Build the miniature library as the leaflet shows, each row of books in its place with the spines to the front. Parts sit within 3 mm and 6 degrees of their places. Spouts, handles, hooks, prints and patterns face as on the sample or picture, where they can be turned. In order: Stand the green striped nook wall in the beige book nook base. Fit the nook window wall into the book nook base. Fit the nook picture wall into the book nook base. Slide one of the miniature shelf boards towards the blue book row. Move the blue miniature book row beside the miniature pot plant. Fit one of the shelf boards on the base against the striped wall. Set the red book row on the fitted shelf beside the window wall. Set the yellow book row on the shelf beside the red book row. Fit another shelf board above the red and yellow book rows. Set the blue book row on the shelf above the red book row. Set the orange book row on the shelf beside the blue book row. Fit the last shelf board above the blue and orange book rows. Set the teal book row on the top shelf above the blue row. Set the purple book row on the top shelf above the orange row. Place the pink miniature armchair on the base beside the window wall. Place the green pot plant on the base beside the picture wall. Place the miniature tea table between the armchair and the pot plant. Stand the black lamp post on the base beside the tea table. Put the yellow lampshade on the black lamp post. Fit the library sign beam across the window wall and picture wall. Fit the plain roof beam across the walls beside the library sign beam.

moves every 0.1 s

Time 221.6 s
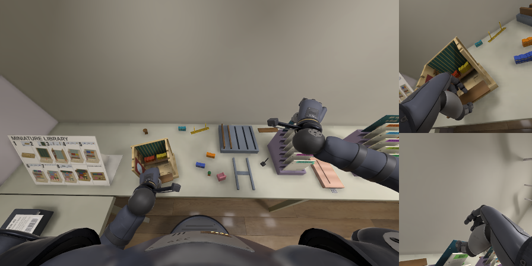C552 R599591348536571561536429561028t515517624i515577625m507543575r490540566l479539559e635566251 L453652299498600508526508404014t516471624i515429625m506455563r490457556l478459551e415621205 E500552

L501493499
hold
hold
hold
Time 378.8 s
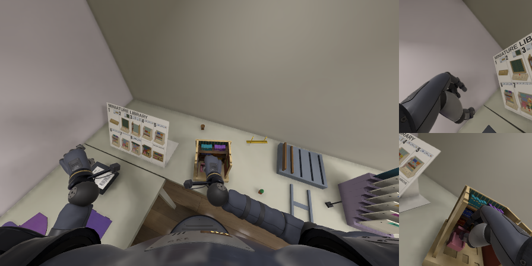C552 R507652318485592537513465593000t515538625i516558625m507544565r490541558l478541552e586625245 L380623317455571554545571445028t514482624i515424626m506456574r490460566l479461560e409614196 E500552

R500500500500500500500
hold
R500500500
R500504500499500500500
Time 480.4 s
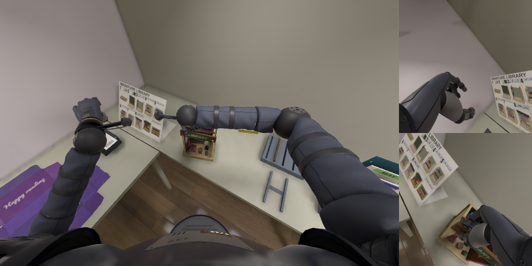C552 R484625348493599493505507600004t515537625i521556626m504555625r488551622l472551609e567570313 L400591349465571562535571439028t514482624i515424626m506456574r490460566l479461560e394615241 E500552

R500501500
hold
hold
R501501499
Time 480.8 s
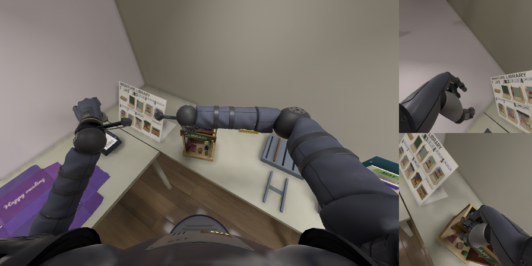C552 R484625348493599493505507600004t515537625i521556626m504555625r488551622l472551609e566570313 L400591349465571562535571439028t514482624i515424626m506456574r490460566l479461560e394615241 E500552

R500501499
hold
hold
R500501499
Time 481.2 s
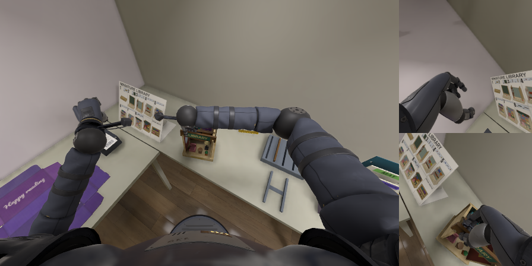C552 R484625348493599493505507600004t515537625i521556626m504555625r488551622l472551609e566570313 L400591349465571562535571439028t514482624i515424626m506456574r490460566l479461560e394615241 E500552

hold
R500501500
R500501500
R500501500
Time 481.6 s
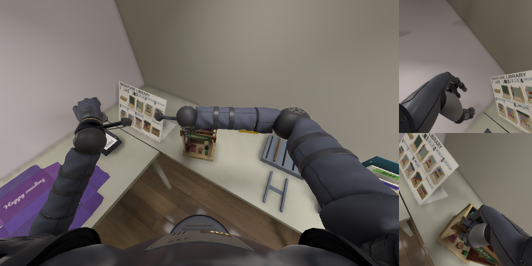C552 R484626348493599493505507600004t515537625i521556626m504555625r488551622l472551609e566571313 L400591349465571562535571439028t514482624i515424626m506456574r490460566l479461560e394615241 E500552

Rt500517494
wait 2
Rt500508497i500495498m500499499r500498499
Rt501500500i500500501m500500501r500499500
R501499500t500499500i500502500m500502500r500502500l500502500
R501498500t500498500i500503500m500503500r500503500l500503500
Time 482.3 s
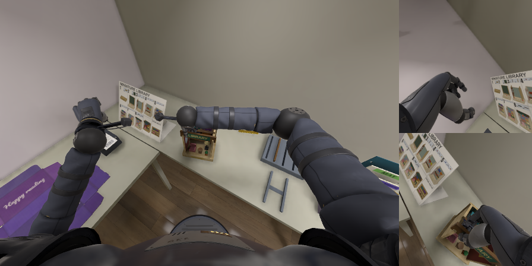C552 R484626348493599493505507600007t516535625i521557627m504556625r488553622l472552609e566571313 L400591349465571562535571439028t514482624i515424626m506456574r490460566l479461560e394615241 E500552

R500492500t500497500i500506500m500504500r500504500l500505500e500493502
R500486500t500494499i500505497m500507500r500511500l500512500e500489503
R500481499i500510498r500509499l500509500
R500481499t499498500i500508499r500507500l500507500
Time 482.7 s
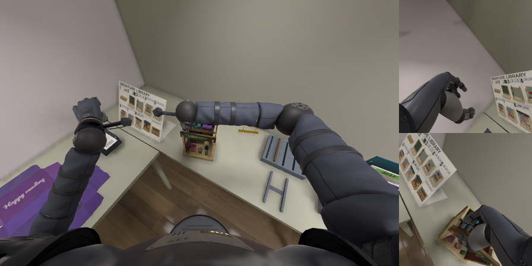C552 R484619348493599493505507600019t516529624i521563625m504563625r487562621l472563609e567567314 L400591349465571562535571439028t514482624i515424626m506456574r490460566l479461560e394615241 E500552

R500486500i500503500l500504500
R500492500r500501500
Ri500497499
hold
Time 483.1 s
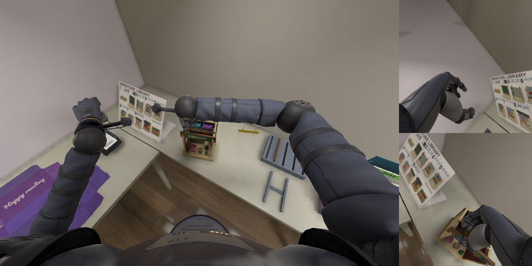C552 R484616348493599493505507600019t515530625i521564626m504563625r487564622l472566609e567565314 L400591349465571562535571439028t514482624i515424626m506456574r490460566l479461560e394615241 E500552

hold
R510499501t500497499i500503500m500503500r500503500l500503500
R521498503500499500500
R535498505500497500500
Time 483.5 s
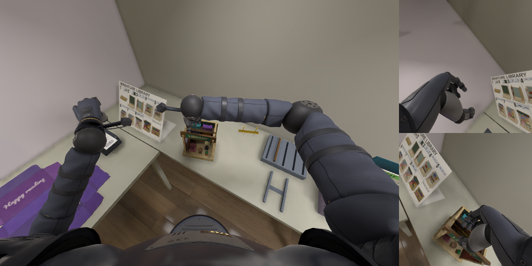C552 R490616349493600493504507600023t515528624i521566625m504566625r487567622l472568609e571565314 L400591349465571562535571439028t514482624i515424626m506456574r490460566l479461560e394615241 E500552

R545499505501494500500e545495489
R550501505501490499500e552493484
R552503504501486499500e553494479
R552506502501485499500e553496474
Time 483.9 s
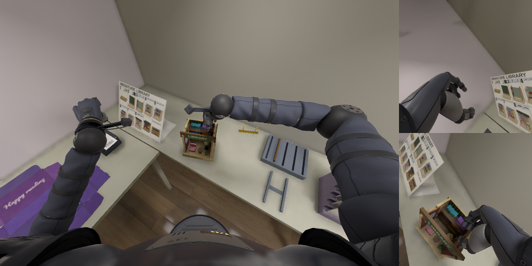C552 R511617351495600494488506599024t515527624i521567625m504566625r487567622l472569609e592563307 L400591349465571562535571439028t514482624i515424626m506456574r490460566l479461560e394615241 E500552

R552508501501485499500e551497470
R552510500501484499500e547497467
R552512499501484500500e542498465
R551514498501484500500e537496465
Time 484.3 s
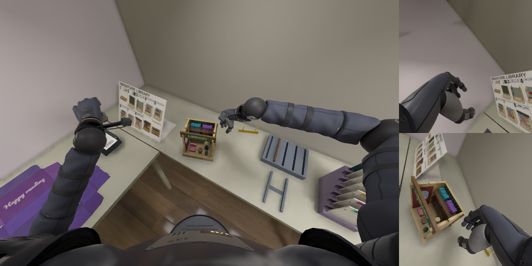C552 R534621351497600495465504594024t515527624i521567625m504566625r487567622l472569609e612562293 L400591349465571562535571439028t514482624i515424626m506456574r490460566l479461560e394615241 E500552

R550516497501485499500e532496466
R550518498501485499500e527496468
R549519498501484500500e523495470
R549519499502484500500
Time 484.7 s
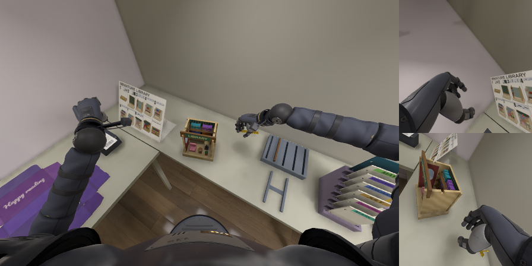C552 R555629350498600496444503583024t515527624i521567625m504566625r487567622l472569609e624560279 L400591349465571562535571439028t514482624i515424626m506456574r490460566l479461560e394615241 E500552

R549519499502484500500
R550520499501484500500
R549520500502484500500
R548521500502484500500
